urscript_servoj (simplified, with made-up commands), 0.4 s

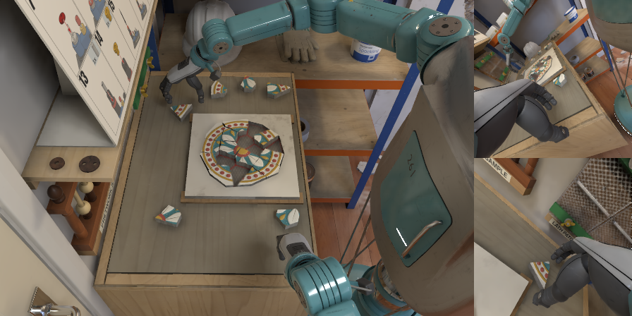R joints 74 58 -80 71 68 -47 25, 596 -438 67, -4 1 -100, 100 -9 -4, 76, tips 15 1 124, 21 91 125, 4 93 125. L joints 50 45 -59 126 69 -68 -10, 349 82 87, 0 0 -100, -19 98 0, 50, tips 15 -14 125, 21 -79 126, 4 -79 125. Torso joints 362. Base. Camera 480 389 842, -3 -62 -79, -100 3 1
right: servoj([1.2954, 1.0076, -1.3931, 1.2437, 1.1858, -0.8178, 0.4336])
right: rq_move(53)
right: set_thumb([0.015, 0.001, 0.124])
right: set_index([0.021, 0.091, 0.125])
right: set_middle([0.004, 0.093, 0.125])
left: servoj([0.8654, 0.7771, -1.0313, 2.2034, 1.1974, -1.1841, -0.1773])
left: rq_move(123)
left: set_thumb([0.015, -0.014, 0.125])
left: set_index([0.021, -0.079, 0.126])
left: set_middle([0.004, -0.079, 0.125])
set_torso([0.362])
set_base([0.000, 0.000, 0.0000])

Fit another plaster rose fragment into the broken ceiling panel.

right: servoj([1.2816, 0.9497, -1.3847, 1.1544, 1.1705, -0.7645, 0.4174])
right: rq_move(75)
right: set_thumb([0.015, 0.007, 0.125])
right: set_index([0.021, 0.088, 0.125])
right: set_middle([0.004, 0.089, 0.125])
left: servoj([0.8653, 0.7773, -1.0310, 2.2023, 1.1989, -1.1833, -0.1787])
left: rq_move(122)
left: set_index([0.021, -0.080, 0.126])
set_base([0.000, 0.000, -0.0001])
